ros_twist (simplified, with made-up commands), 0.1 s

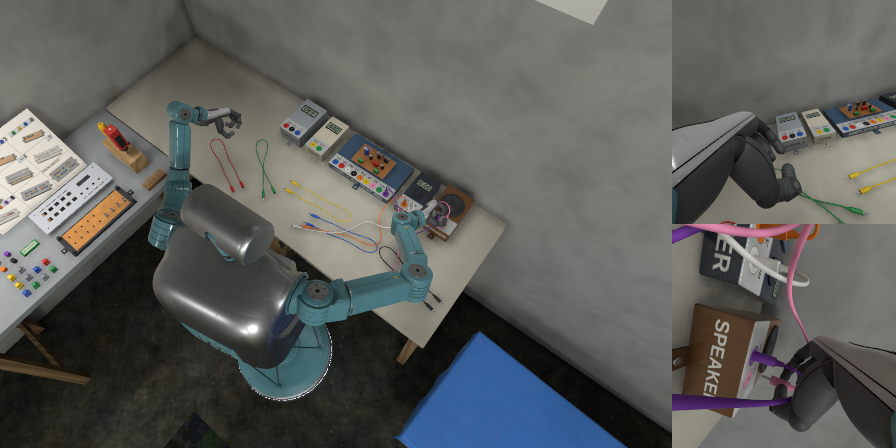R 612 -469 113, 24 -85 -46, 97 21 12, 1, tips 18 35 107, 19 56 108, 7 45 62. L 523 356 265, -1 -50 -87, -100 2 0, 9, tips 17 -30 106, 18 -64 108, 6 -43 74. Base. Camera -187 -461 1527, 38 22 -90, 45 -89 -3

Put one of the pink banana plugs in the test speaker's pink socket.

right_twist: {linear: {x: 0.000, y: 0.000, z: 0.000}, angular: {x: 0.00, y: 0.00, z: 0.00}}
right_gripper: {position: 0.000}
right_thumb: {thumb_x: 0.000, thumb_y: 0.000, thumb_z: 0.000}
right_index: {index_x: 0.000, index_y: 0.000, index_z: 0.000}
right_middle: {middle_x: 0.000, middle_y: 0.000, middle_z: 0.000}
left_twist: {linear: {x: 0.000, y: 0.000, z: 0.000}, angular: {x: 0.00, y: 0.00, z: 0.00}}
left_gripper: {position: 0.009}
left_thumb: {thumb_x: 0.000, thumb_y: 0.000, thumb_z: 0.000}
left_index: {index_x: 0.000, index_y: 0.000, index_z: 0.000}
left_middle: {middle_x: 0.000, middle_y: 0.000, middle_z: 0.000}
cmd_vel: {linear: {x: 0.000, y: 0.000}, angular: {z: 0.00}}
